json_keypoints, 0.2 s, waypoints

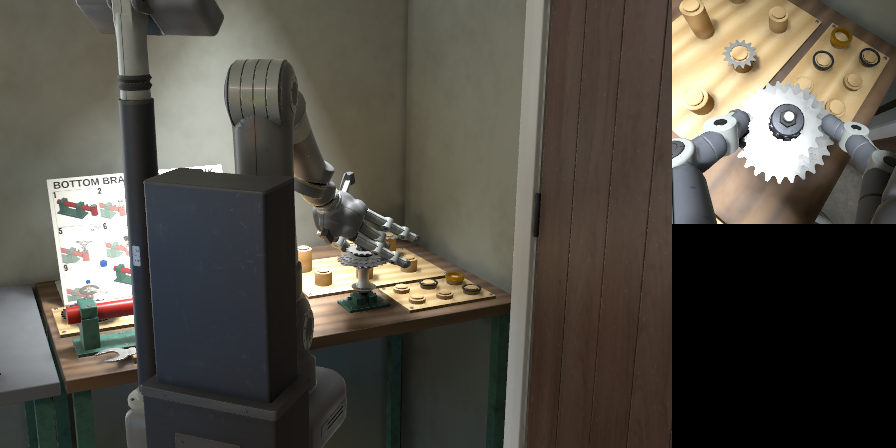R 569 31 130, 68 -15 -72, -17 -98 4, 71, tips 0 -46 175, 30 125 157, 0 48 179, -30 123 159. Base. Camera -1137 -600 683, 89 36 -26, 37 -93 -1
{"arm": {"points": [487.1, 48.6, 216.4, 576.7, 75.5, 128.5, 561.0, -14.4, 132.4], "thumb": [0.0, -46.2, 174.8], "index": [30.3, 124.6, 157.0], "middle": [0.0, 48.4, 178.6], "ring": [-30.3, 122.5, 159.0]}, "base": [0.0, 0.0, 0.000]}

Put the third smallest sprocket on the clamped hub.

{"arm": {"points": [487.1, 48.7, 216.6, 576.6, 74.7, 128.8, 561.2, -13.4, 132.6], "thumb": [0.0, -47.2, 174.8], "middle": [0.0, 47.4, 178.6], "ring": [-30.3, 123.5, 159.0]}, "base": [-0.1, 0.0, 0.000]}
